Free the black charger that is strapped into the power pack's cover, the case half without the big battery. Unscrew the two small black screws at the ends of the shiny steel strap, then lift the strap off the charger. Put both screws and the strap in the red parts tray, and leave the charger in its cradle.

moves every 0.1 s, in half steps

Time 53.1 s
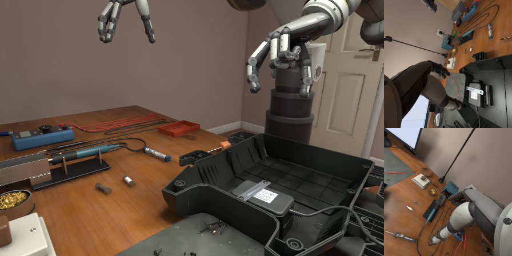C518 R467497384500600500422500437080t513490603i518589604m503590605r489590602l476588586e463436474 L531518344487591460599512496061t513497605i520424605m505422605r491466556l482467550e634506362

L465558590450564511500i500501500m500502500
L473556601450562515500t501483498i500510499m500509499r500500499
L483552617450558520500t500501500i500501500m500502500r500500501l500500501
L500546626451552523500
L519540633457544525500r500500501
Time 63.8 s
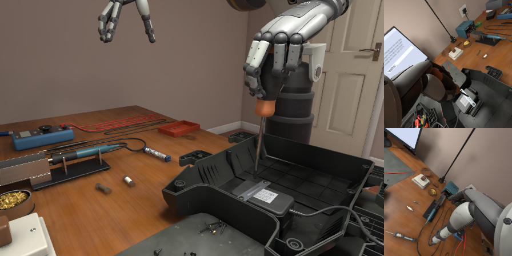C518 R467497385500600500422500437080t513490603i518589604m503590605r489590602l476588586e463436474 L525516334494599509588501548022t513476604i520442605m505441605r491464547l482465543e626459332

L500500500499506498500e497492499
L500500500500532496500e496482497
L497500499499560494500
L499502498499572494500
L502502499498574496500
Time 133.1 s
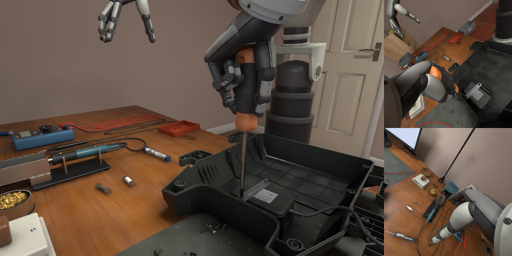C518 R467496385500600500422500437080t513490603i518589604m503590605r489590602l476588586e463436474 L517520326515599502555493417019t512476604i520445605m506443604r491464547l482465543e591464332

L506534504e504506500
L510544502499490498500t503479493
L511548499501456497500
L510550498501424497500
L511550495503408496500
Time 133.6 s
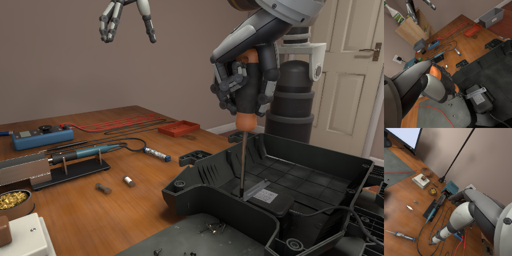C518 R468497385500600500422500437080t513490603i518589604m503590605r489590602l476588586e463436474 L517520326513599505577493437019t512477604i520446604m506444604r491464547l482465543e599464331

L510550498503406496500e572500497
L511550499503412496500e559494498
L511550499503420496500e545496501
L511550499504424498500
L512550501504426498500
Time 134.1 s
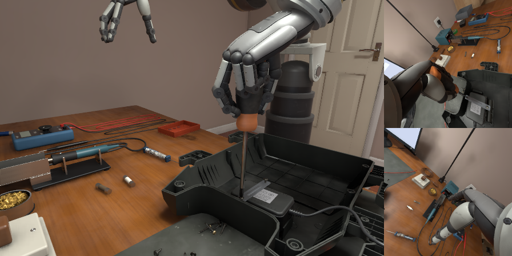C518 R468497385500600500422500437080t513490603i518589604m503590605r489590602l476588586e463436474 L516520325503599514598495517019t512477604i520446604m506444604r491464547l482465543e613460330

L512550501503426496500
L512550501503422496500
L512550501503418496500
L512550501503412496500
L510550502503406496500
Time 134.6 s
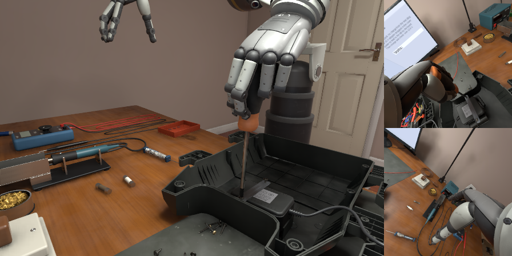C518 R468496385500600500422500437080t513490603i518589604m503590605r489590602l476588586e463436474 L517520325492599513561495579019t512477604i520446604m506444604r491464547l482465543e614462330

L510550502503402496500
L510550502503402496500
L510550502503402496500
L508550503503402496500e430542516
L506550504503404496500e427540519
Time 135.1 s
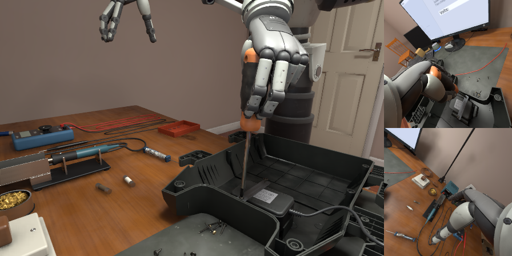C518 R468496385500600500422500437080t513490603i518589604m503590605r489590602l476588586e463436474 L517520325483598502477493597019t512477604i520446604m506444604r491464547l482465543e599470332

L506550504503404496500e430542525
L506550504502432495500
L506550504502470495500
L505550502
hold
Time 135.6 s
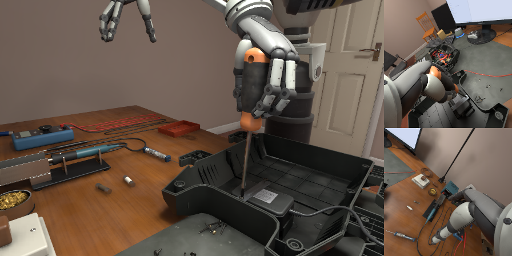C518 R468496385500600500422500437080t513490603i518589604m503590605r489590602l476588586e463436474 L518520325483598496441493581019t512477604i520446604m506444604r491464547l482465543e589474335

L503548501
L500530500502496495500
L494506496502492495500
L494496496500492496500
L495494498
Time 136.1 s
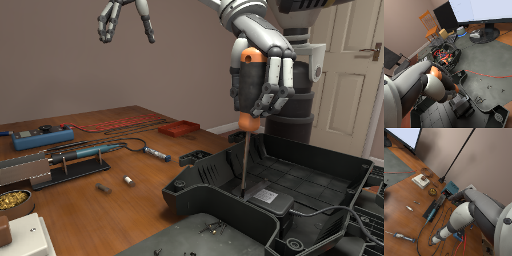C518 R467497384500600500422500437080t513490603i518589604m503590605r489590602l476588586e463436474 L517519324485599496438494578019t512477604i520445605m506443604r491464547l482465543e587474335

L500494500500530500500
L501498502500574500500e556474482
L504504500500600500500
L503504501500608500500
L501502502502608499500e583470487
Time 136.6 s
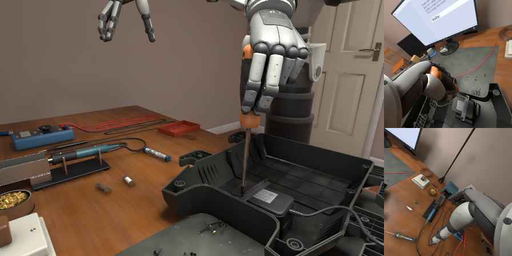C518 R467496385500600500422500437080t513490603i518589604m503590605r489590602l476588586e463436475 L517519325487599507509494599019t513477604i520445605m506443604r491464547l482465543e601469332

L502502504502608499500
L503502501500606500500
L503504501500604500500e550470498
L501502502500596500500
L501500502501586502500
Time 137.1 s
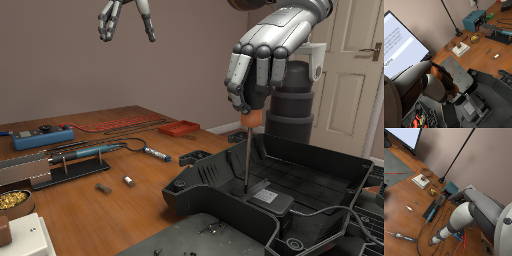C518 R467496385500600500422500437080t513490603i518589604m503590605r489590602l476588586e463435474 L518519326499599514586494551019t513476604i520445605m506443604r491464547l482465543e616461330

L501502502503578501500
L502500499502576499500
L501502502500578500500e479498497
L501502502500580500500
L502502504500586500500
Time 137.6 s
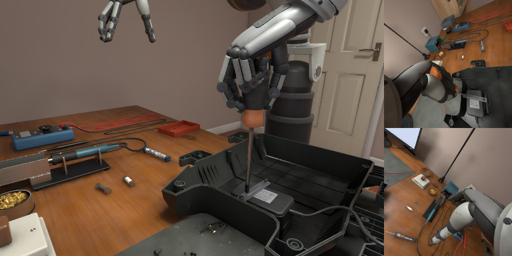C518 R467496385500600500422500437080t513490603i518589604m503590605r489590602l476588586e463436474 L519519326509599511598493480019t513476604i520445605m506443604r491464547l482465543e613460330

L503502505500594500500
L503500505500602500500
L504500503499604498500e418506504
L503500501500572500500
L500500500500528500500t501480493
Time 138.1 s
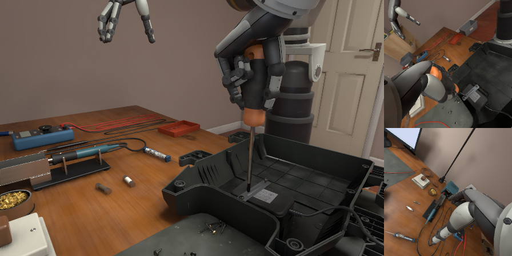C518 R467497384500600500422500437080t513490603i518589604m503590605r489590602l476588586e463436474 L520519327515599502556493417019t513476604i520445605m506443604r491464547l482465543e596463331

hold
L503502501499500498500
L498502501
L489502496
L481500489
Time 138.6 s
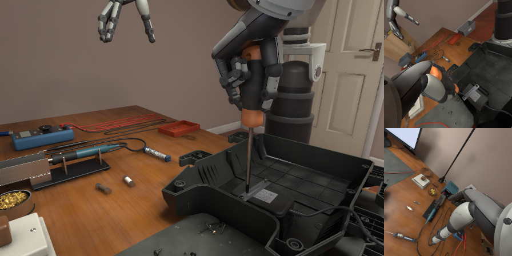C518 R467497385500600500422500437080t513490603i518589604m503590605r489590602l476588586e463436474 L518519326515599502555493417019t512476604i520445605m506443604r491464547l482465543e595463331

L485500492
L494502496
L499506498
L500508500
L501512502
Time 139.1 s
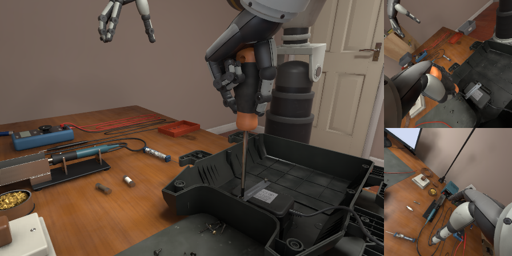C518 R467497385500600500422500437080t513490603i518589604m503590605r489590602l476588586e463436474 L517520326515599502555493417019t512476604i520445605m506443604r491464547l482465543e592464331

L503518501
L505530502
L508542503500498500500
L510546502501470497500t502479493
L510550498501432497500e562510495
